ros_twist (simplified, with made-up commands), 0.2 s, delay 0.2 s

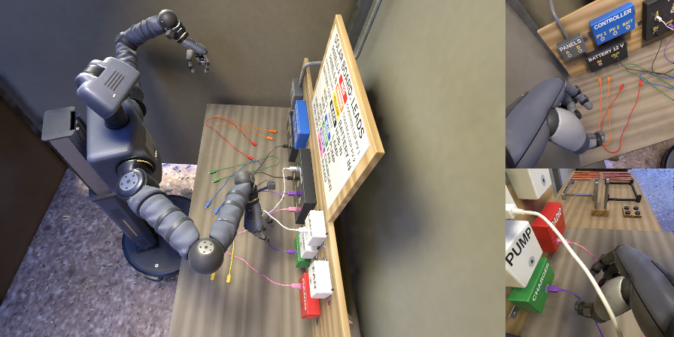R 466 -428 155, 50 -30 -81, -53 -85 -1, 25, tips 15 19 125, 15 74 126, 7 44 74, -10 40 66, -22 39 59. L 384 290 361, -6 -25 -97, -97 26 0, 24, tips 16 -20 125, 15 -74 126, 6 -43 74, -10 -40 66, -22 -39 59. Base. Camera 246 -743 1116, 22 52 -83, 95 -32 5

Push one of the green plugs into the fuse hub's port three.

right_twist: {linear: {x: -0.156, y: 0.217, z: 0.075}, angular: {x: 0.01, y: 0.01, z: -0.79}}
right_gripper: {position: 0.024}
right_thumb: {thumb_x: 0.000, thumb_y: 0.000, thumb_z: 0.000}
right_index: {index_x: 0.000, index_y: 0.000, index_z: 0.000}
right_middle: {middle_x: 0.000, middle_y: 0.000, middle_z: 0.000}
right_ring: {ring_x: 0.000, ring_y: 0.000, ring_z: 0.000}
right_little: {little_x: 0.000, little_y: 0.000, little_z: 0.000}
left_twist: {linear: {x: 0.000, y: 0.000, z: 0.000}, angular: {x: 0.00, y: 0.00, z: 0.00}}
left_gripper: {position: 0.024}
left_thumb: {thumb_x: 0.000, thumb_y: 0.000, thumb_z: 0.000}
left_index: {index_x: 0.000, index_y: 0.000, index_z: 0.000}
left_middle: {middle_x: 0.000, middle_y: 0.000, middle_z: 0.000}
left_ring: {ring_x: 0.000, ring_y: 0.000, ring_z: 0.000}
left_little: {little_x: 0.000, little_y: 0.000, little_z: 0.000}
cmd_vel: {linear: {x: 0.000, y: 0.000}, angular: {z: 0.00}}
